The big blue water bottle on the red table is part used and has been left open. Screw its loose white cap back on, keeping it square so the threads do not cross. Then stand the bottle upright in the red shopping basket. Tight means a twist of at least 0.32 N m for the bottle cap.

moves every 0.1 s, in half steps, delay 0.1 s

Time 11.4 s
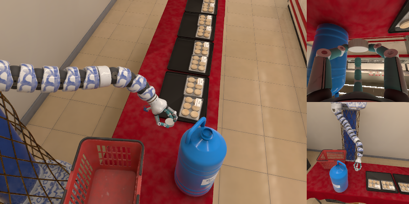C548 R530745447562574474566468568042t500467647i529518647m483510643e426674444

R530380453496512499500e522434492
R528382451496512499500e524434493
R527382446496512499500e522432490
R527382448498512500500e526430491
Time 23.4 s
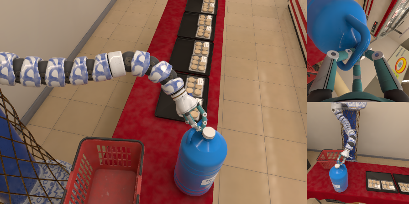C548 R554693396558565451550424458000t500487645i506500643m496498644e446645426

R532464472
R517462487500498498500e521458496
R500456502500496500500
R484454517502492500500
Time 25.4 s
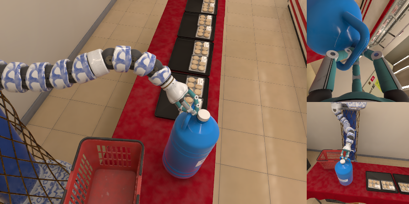C548 R547682409571564471559423476003t500484646i506497643m496496643e431645419

R480490516500492502500e500512471
R477486522502490502500e498512461
R469488531502486502500e498518449
R464488538502482502500e496520440
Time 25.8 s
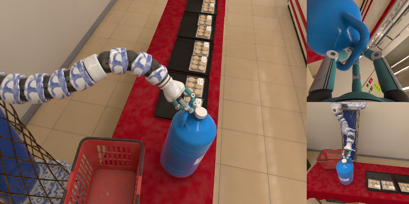C548 R545682412573564474560423479003t500484646i506497643m496496643e430650413

R459490541502478502500
R456488548502474502500
R450486557502470502500
R445490560500470502500
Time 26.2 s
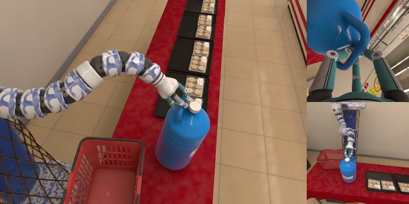C548 R539682420575564483562423486003t500484646i506497643m496495643e428654402

R447490561500470502500e499522455
R453490554502472502500
R458488547502476502500
R466490538502480502500
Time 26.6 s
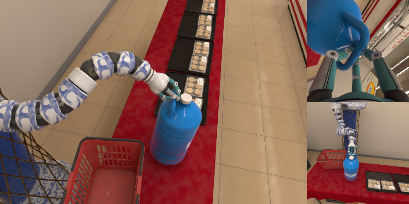C548 R531683430577564496564423497003t500484646i506497643m496495643e426658394

R471502531502484502500
R479512522502488502500
R483522515
R482522507500496502500
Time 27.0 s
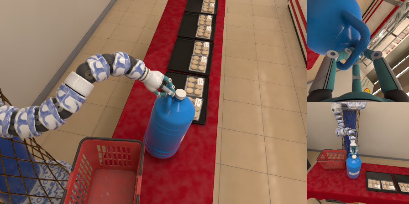C548 R526684437577564505564423504003t500484646i506497643m496495643e425661391

R471518500
R454514497
R436514493i478491483m524491481e476562485
R429526496t500519489i482494487m520495485e468566485
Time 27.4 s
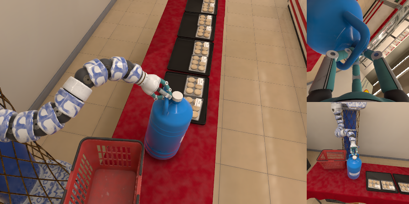C548 R523689437577564506564423505003t500484646i506497643m496495643e423664388

R430528494t500504496i499503498m501503497e466560485
R442522496t500488500i517513503m482514502e471534482
R464510497t500483501i522516504m480515503
R480502500t500482502i522516505m477517504
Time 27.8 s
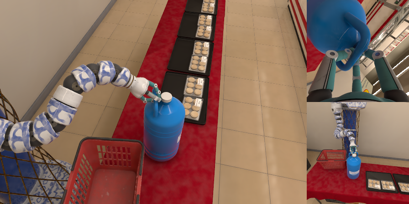C548 R512693436577564506563423505003t500485645i506497641m495497642e417674385

R486498499t500492501i519515505m485513503
R488496500i514514503m494507501
R485492501i504507501m499502500
R485490501500500500500t500501500i497501500m501500500
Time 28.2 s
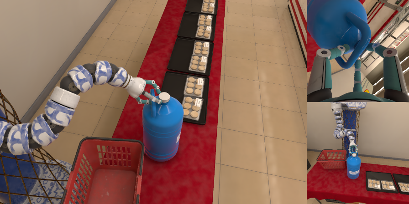C548 R508693436576564506564423505050t500468646i531515647m472516646e416674384

R485488501i495498500
R487490502
hold
Ri499499500
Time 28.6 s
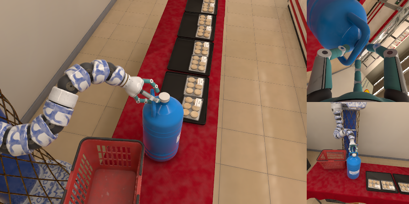C548 R506691436576564506564423505048t500469646i529517647m473516646e416673384

hold
hold
R494494501
R487488502
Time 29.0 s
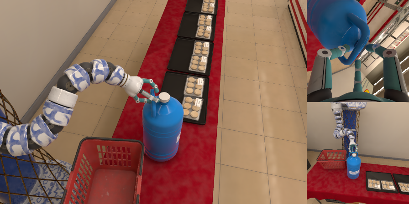C548 R506691436576564506564423505047t500469646i527515647m473516646e416673384

R480478500498500502500
R476470499497498504500t500495500i504503500m496502500
R484464501491492513500
R500460502486484520500m496502500
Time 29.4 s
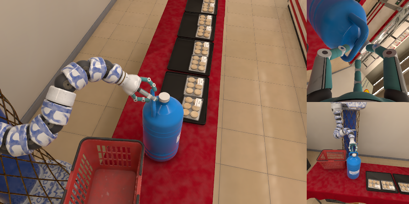C548 R504689435576565506564424505047t500469646i527515647m473516646e416672383

R520460504476478530500t500498500i502501500e560410516
R529464506471470535500
R531470506465460534500
R525476505461446531500
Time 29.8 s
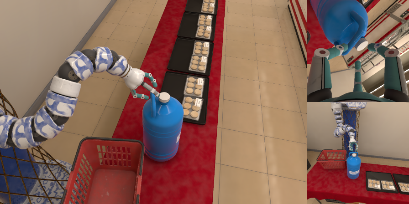C548 R505682436564576506574436522056t500464646i531518647m469518646e424659386

R524484505458434524500
R520492504457426522500
R518494504456420518500
R518498504456418518500
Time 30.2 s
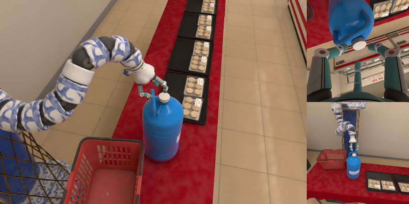C548 R509680436548587507567458561057t500464646i531518647m469518646e432648392

R518498504456416514500
R516498503460414514500
R514502503465412513500
R512502502469410514500e523470549
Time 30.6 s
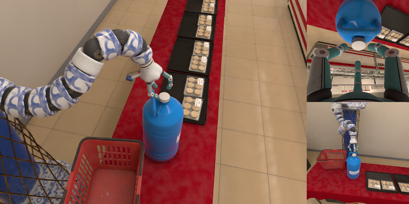C548 R513680436536593505530484594057t500464646i531518647m469518646e437642401

R511502504473410515500e518462553
R510504502473410515500e520458561
R509500504475410513500e520456561
R507502504475408513500e523460560
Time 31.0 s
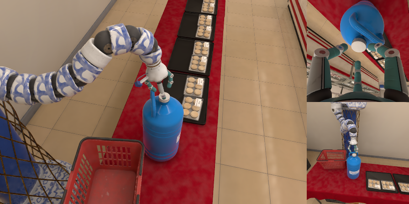C548 R515681437524597505478501597057t500464646i531518647m469518646e441636410

R508502502479404514500e528458553
R508502502483400513500e530458543
R508504502487398514500e534460531
R507502504489396514500e538460526
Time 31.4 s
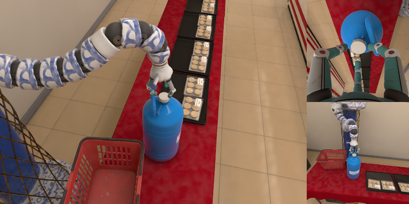C548 R516682437513599503428507569057t500464646i531518647m469518646e446629419

R506504499489402514500e538460524
R506500501491414513500e529450526
R502500500494434509500e521450529
R498498502495460505500
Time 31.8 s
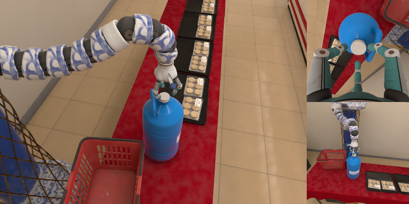C548 R518683437503600501402502517057t500464646i531518647m469518646e452621424

hold
hold
hold
hold
